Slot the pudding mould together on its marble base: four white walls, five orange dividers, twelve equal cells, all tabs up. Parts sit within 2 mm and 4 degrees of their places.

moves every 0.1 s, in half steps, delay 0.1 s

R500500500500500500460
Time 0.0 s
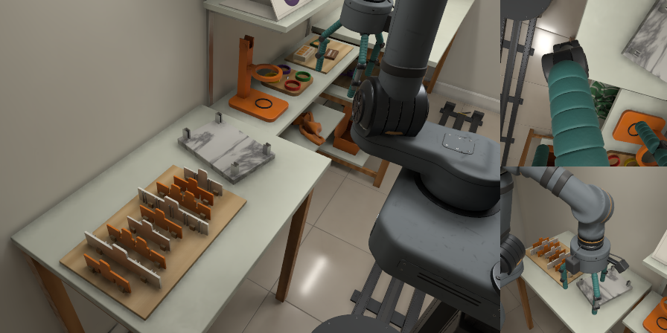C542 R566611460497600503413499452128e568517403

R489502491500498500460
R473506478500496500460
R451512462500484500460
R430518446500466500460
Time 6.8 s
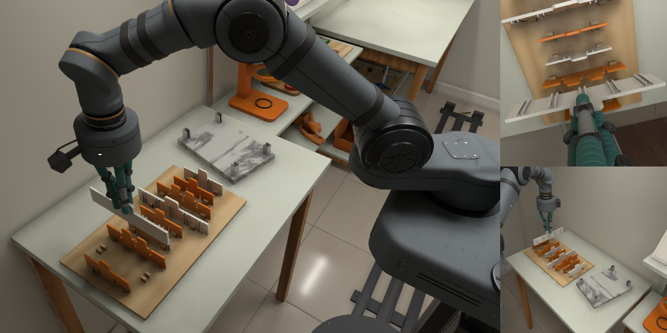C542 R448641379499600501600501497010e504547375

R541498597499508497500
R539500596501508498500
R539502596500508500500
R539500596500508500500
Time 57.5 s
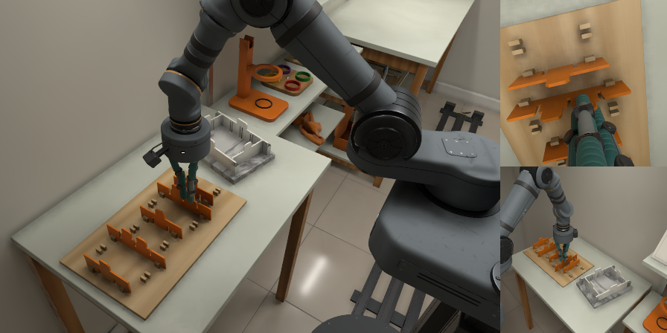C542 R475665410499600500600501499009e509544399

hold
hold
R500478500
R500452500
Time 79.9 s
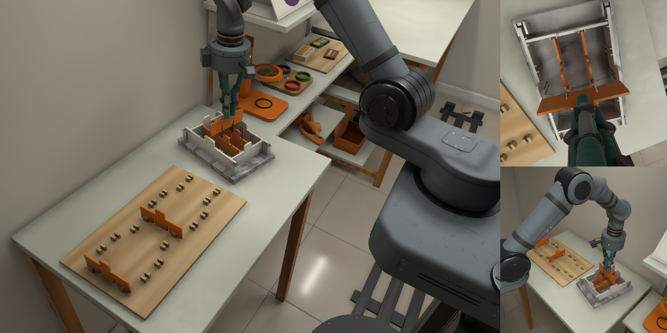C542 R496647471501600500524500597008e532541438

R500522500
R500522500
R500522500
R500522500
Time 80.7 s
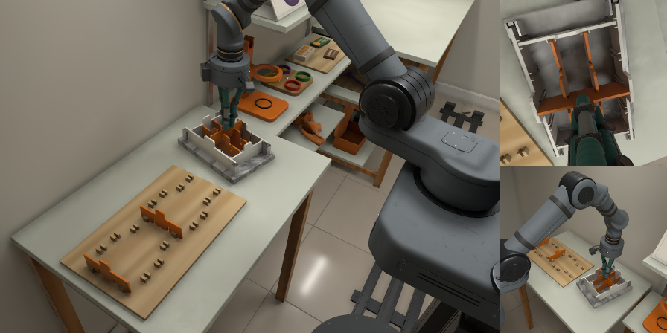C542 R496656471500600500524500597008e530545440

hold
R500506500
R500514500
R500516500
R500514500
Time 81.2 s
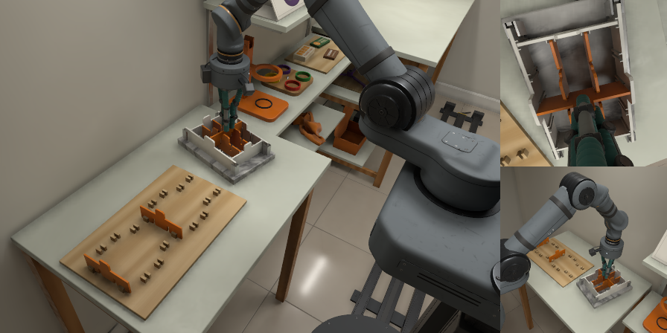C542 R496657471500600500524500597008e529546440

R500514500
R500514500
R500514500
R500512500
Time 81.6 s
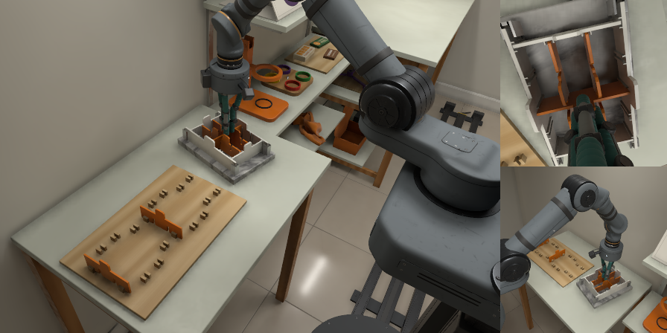C542 R496660471500600500524500597008e528548441

R500508500
hold
hold
R500502500500500500510
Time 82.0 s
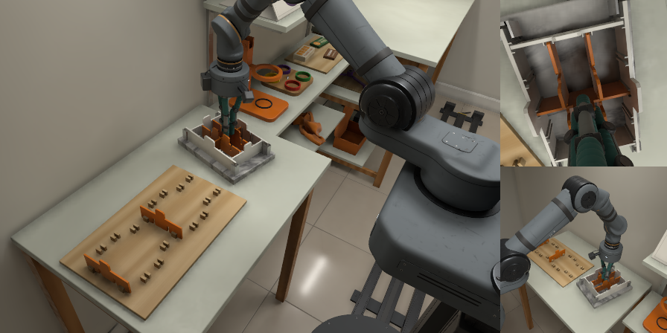C542 R496662471500600500524500597008e528549441

R500502500500500500503
hold
hold
hold
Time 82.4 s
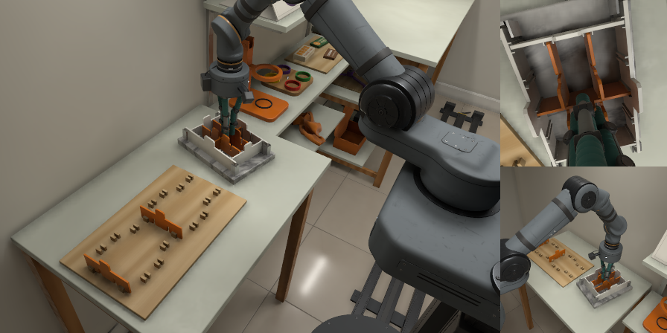C542 R496662471500600500524500597011e528549441

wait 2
R502484501
R500468500
R499460494
R494460487500504500500
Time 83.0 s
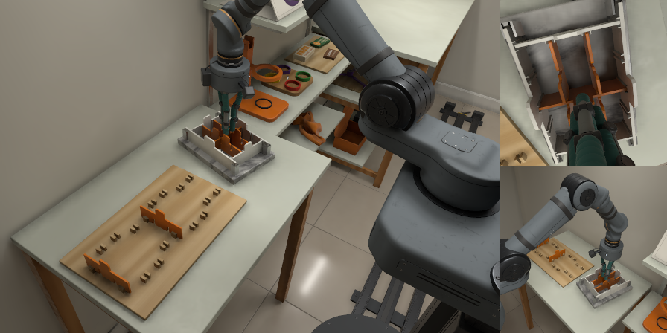C542 R496658471500600501524499597011e529547441

R480472457499516497500
R465484424498532496500
R455494403497544498500
R454500400497554498517
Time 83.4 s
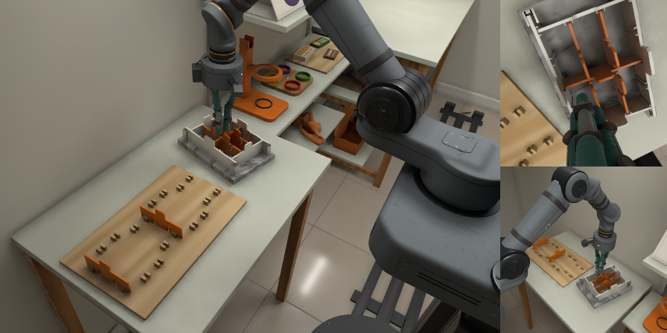C542 R492652462501600500536500593011e527543433

R456502401497556498500
R456500401497558498500
R454500400496558500500
R454500400496556500500
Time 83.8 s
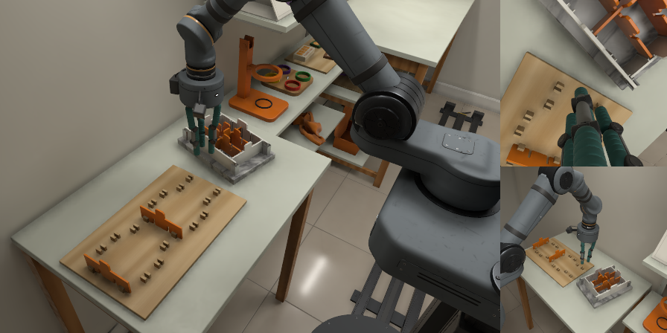C542 R480652438501600497574501567029e520541420

R454500400496556500500
R454500400496558500500
R454502400496558502500
R453502402496556502500
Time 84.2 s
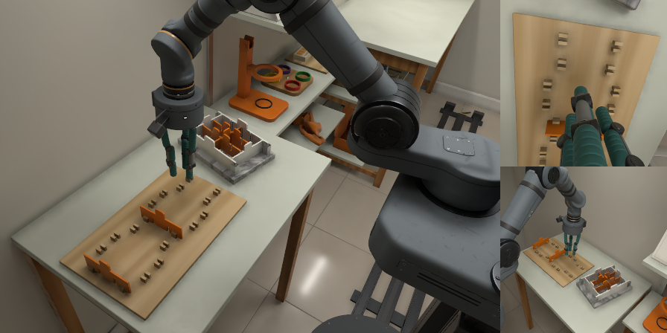C542 R471652419500600494594502534028e514541406

R458504410496546502500
R464510425499532502500
R478522453499518502500
R489528479
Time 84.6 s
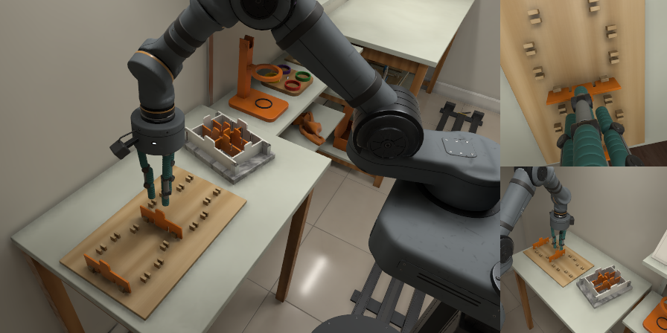C542 R461654398496600493600504499028e509543394

R498518496
hold
hold
hold
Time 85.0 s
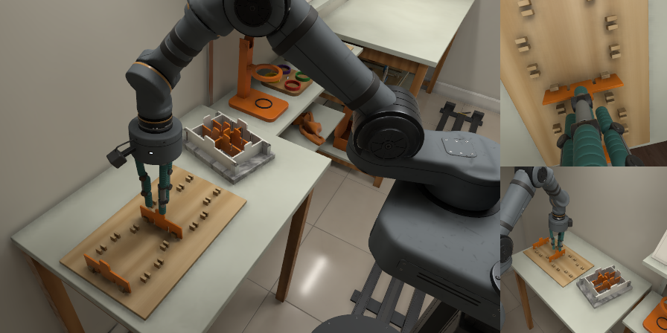C542 R461657396496600493600504498028e507545392

hold
R498512496508498495500
R497520493515498491500
R495524492511500493500
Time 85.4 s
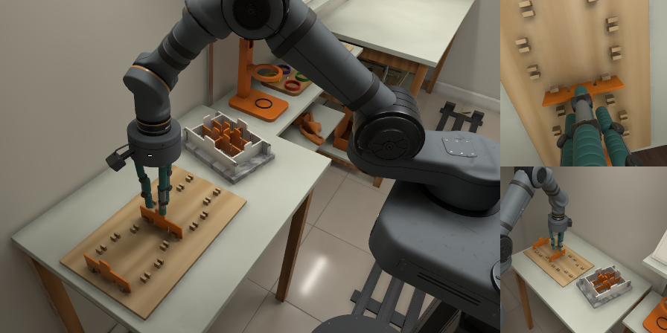C542 R461659396498600496600502499028e506546391

R498526496
R502524501
R501518503
hold
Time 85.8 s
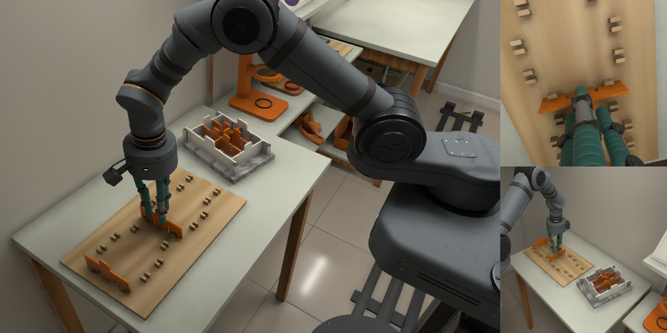C542 R460664395500600499600500499028e503550388

R498502499
R500500500500500500472
hold
hold
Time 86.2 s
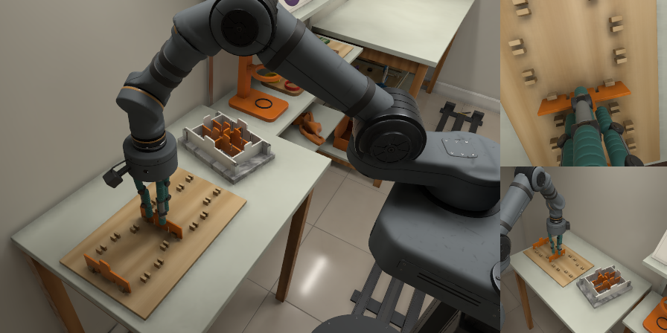C542 R460665395500600499600500499025e502550388

hold
hold
hold
hold
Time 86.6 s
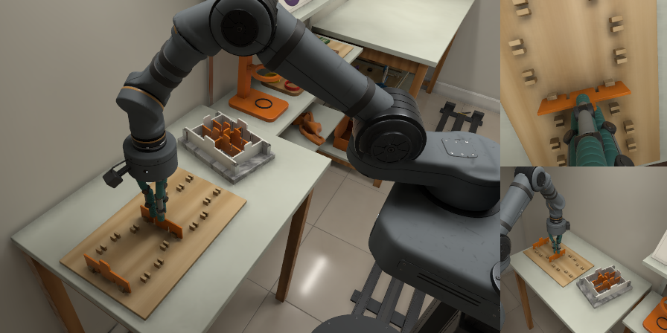C542 R460665395500600499600500499009e502551388

hold
hold
hold
R500480500
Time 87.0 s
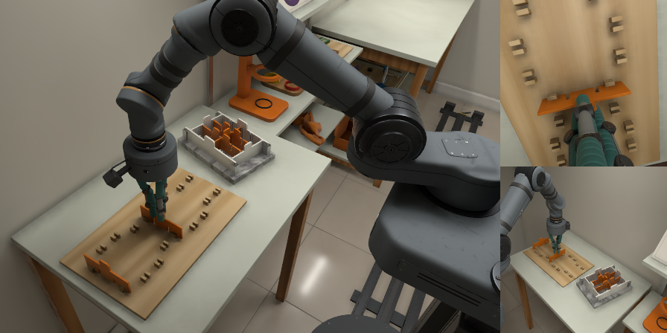C542 R460665395500600499600500499008e502550388

R500458500
R501440498
R502430501
R507426511501498498500
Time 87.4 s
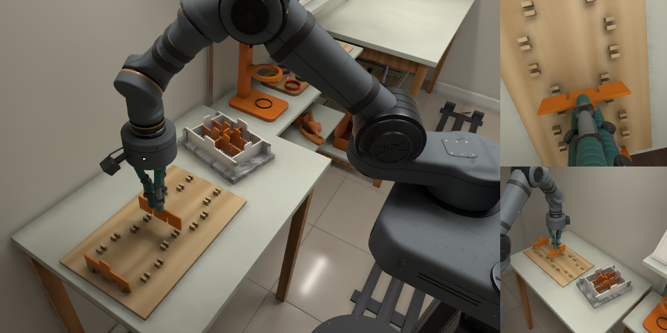C542 R460655395499600500600501499008e505546388

R516432527501496498500
R532454554501480498500
R546478574498464499500
R552494587498452499500
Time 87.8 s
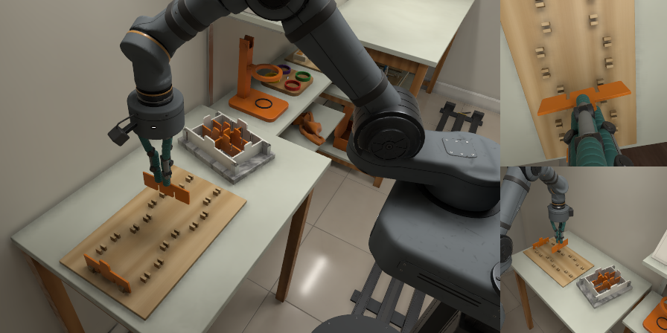C542 R465643403500600501600500509008e513538391

R555498589499446497500
R554500586501446498500
R554500586501446498500
R554498586501444498500
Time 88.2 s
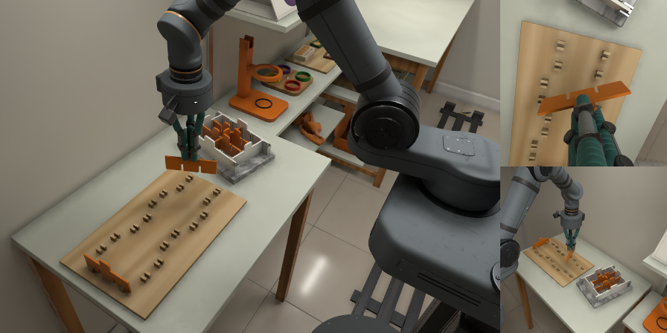C542 R477642423500600500588500547008e520534403

R553498588500444500500
R553500588500446500500
R555500589501446498500
R553500588501444498500
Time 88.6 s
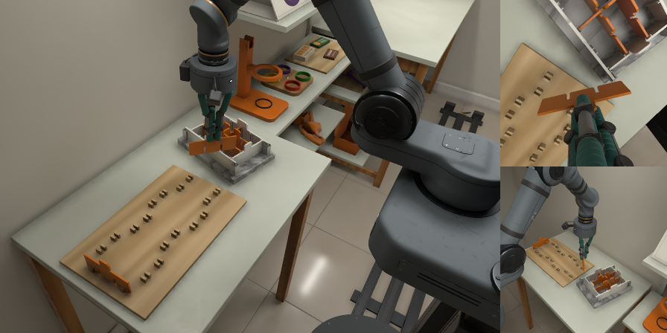C542 R488642439500600500565500576008e528532416

R553500585500446500500
R548500578500456500500
R541504566503468499500
R525514542503482499500
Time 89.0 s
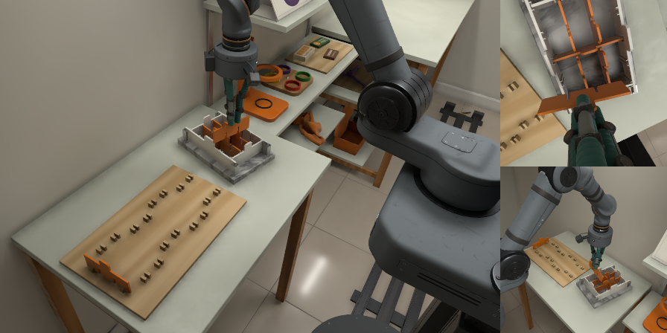C542 R500642460500600501530499596008e536533428

R512522519
R503516507
hold
hold
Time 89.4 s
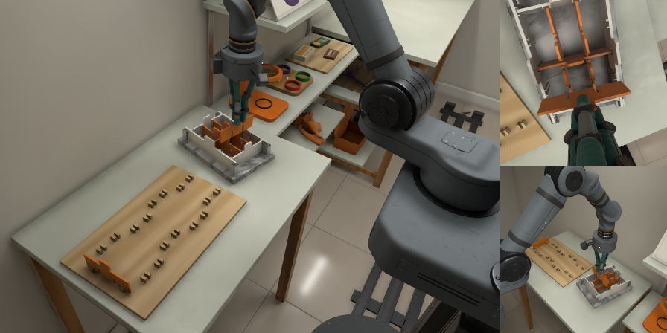C542 R503645464500600502525498597008e537534433

hold
hold
R500514500
R500528500497498501500
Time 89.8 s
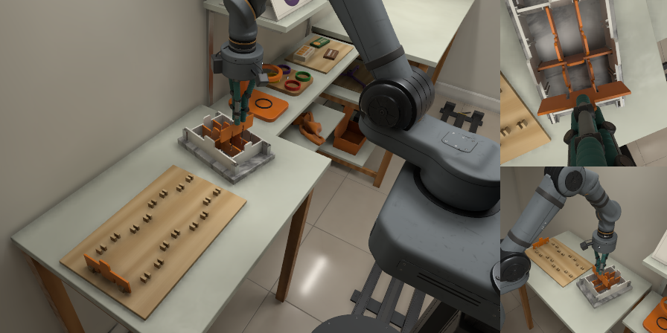C542 R503645464500600502525498597008e537534433

R500532500
R500528500
R501524498
R501524498
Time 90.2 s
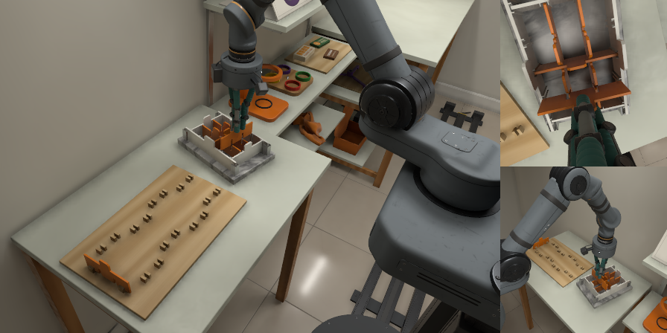C542 R503652464500600500524500597008e535538435

R500524500
R500524500
R500526500
R500526500
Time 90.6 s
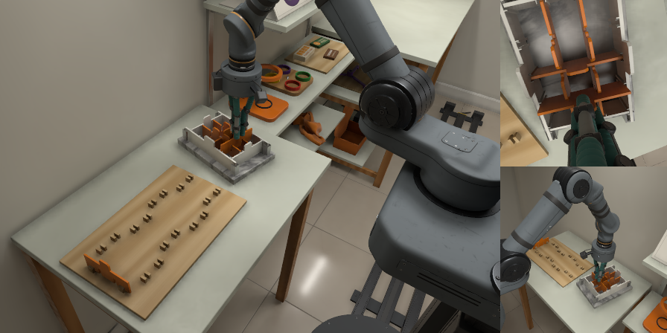C542 R503658464500600500524500597008e533540437

R500522500
R500516500
R500510500
hold
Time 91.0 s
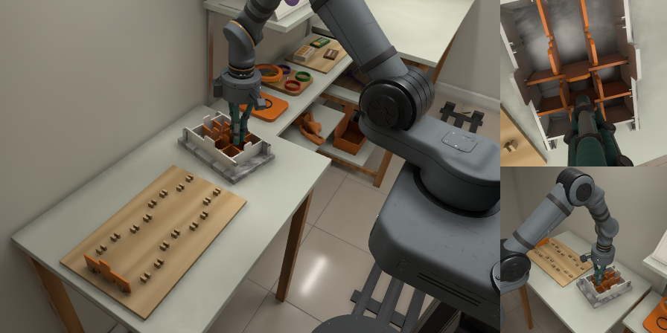C542 R503662464500600500524500597008e531543438

hold
R500502500500500500511
hold
hold
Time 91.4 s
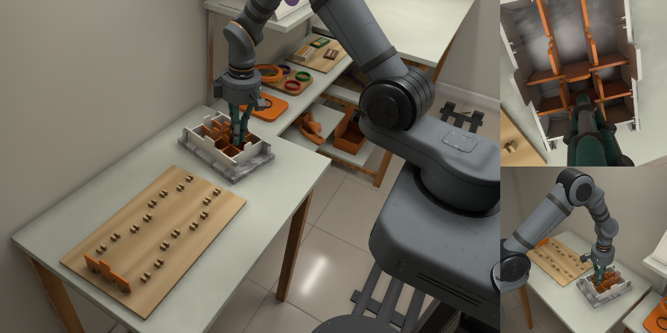C542 R503662464500600501524499597010e531543438

hold
hold
hold
R500480500
R498460496
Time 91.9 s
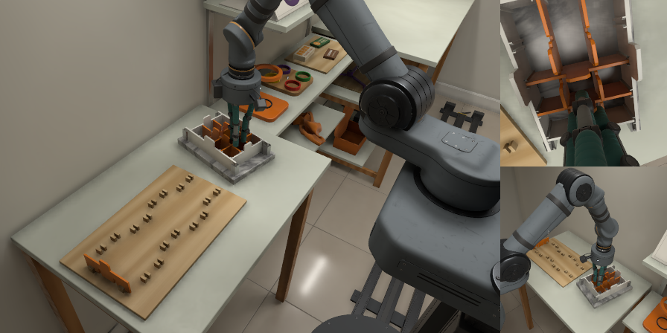C542 R503662464500600501524499597019e531543438

R488454478500502500500
R475458458500506500500
R459474434500518500500
R448492418498530499509
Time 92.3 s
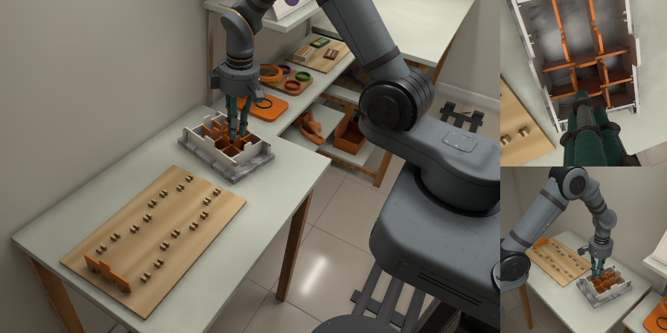C542 R500653459499600501526499597019e532538432

R442500409499534497500
R442502409501536498500
R444500408500538500500
R446500409499538502500
